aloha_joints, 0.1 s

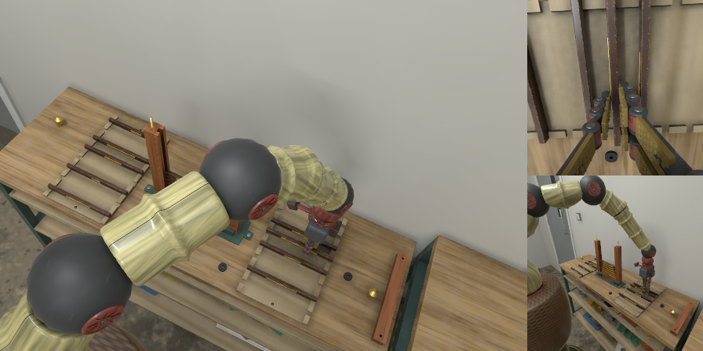R joints 27 38 33 71 1 37 62, 614 -297 42, 0 0 -100, 100 1 0, 10. Torso joints 248. Base. Camera 72 -278 1103, 54 15 -83, 42 -90 12
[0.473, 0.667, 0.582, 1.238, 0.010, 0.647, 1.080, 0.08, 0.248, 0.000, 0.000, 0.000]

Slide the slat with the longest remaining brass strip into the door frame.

[0.471, 0.588, 0.565, 1.280, 0.010, 0.704, 1.084, 0.00, 0.249, 0.000, 0.000, 0.000]
